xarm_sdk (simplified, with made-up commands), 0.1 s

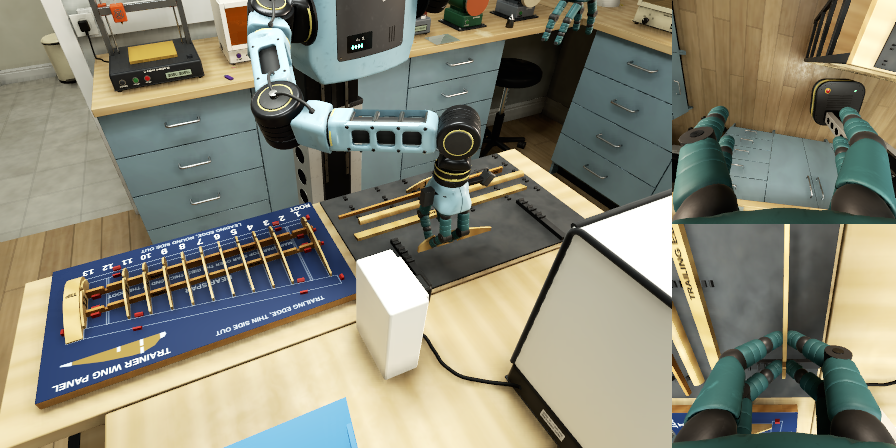R 552 -158 928, 0 0 -100, 98 -19 0, 0, tips 18 -6 131, 19 8 131, -19 7 131, -19 -7 131. L 303 506 1110, 0 0 -100, 0 -100 0, 112, tips 19 66 131, 19 -66 131, -19 -66 131, -19 66 131. Base. Camera 946 -637 1482, -64 40 -66, 55 83 -3
right.set_servo_cartesian([552.1, -158.3, 927.7, 179.9, 0.2, 78.9])
right.set_gripper_position(0)
right.move_thumb(18.5, -6.3, 130.6)
right.move_index(18.6, 8.1, 131.0)
right.move_middle(-18.6, 7.1, 130.5)
right.move_ring(-18.6, -7.5, 130.5)
left.set_servo_cartesian([303.2, 506.4, 1110.4, 179.9, 0.1, 0.0])
left.set_gripper_position(850)
left.move_thumb(18.6, 66.1, 131.0)
left.move_index(18.6, -66.1, 131.0)
left.move_middle(-18.6, -66.1, 131.0)
left.move_ring(-18.6, 66.1, 131.0)
base.move(0.0, 0.0, 0.0)

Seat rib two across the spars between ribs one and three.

right.set_servo_cartesian([542.3, -167.9, 948.1, 179.9, 0.3, 73.3])
right.move_thumb(18.5, 5.5, 124.9)
right.move_index(18.6, -11.2, 121.0)
right.move_middle(-18.6, -10.0, 121.0)
right.move_ring(-18.6, 10.4, 120.6)
left.set_servo_cartesian([303.4, 506.6, 1110.3, 179.9, 0.1, 0.0])
base.move(0.0, 0.2, 0.0)
